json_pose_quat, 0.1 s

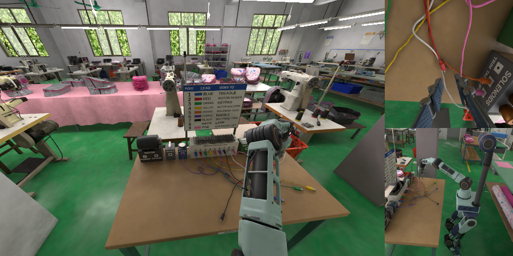R 589 -508 101, 16 -30 -94, 89 46 1, 30. Base. Head -6 32. Camera 9 126 722, 84 -9 -53, -10 -99 0
{"arm": {"position": [0.589, -0.508, 0.101], "rotation": [0.149, 0.512, 0.841, -0.088], "gripper": 0.030}, "base": [0.000, 0.000, 0.000], "head": [-0.102, 0.563]}

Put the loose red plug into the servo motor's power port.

{"arm": {"position": [0.588, -0.509, 0.096], "rotation": [0.150, 0.510, 0.842, -0.087]}, "head": [-0.101, 0.561]}
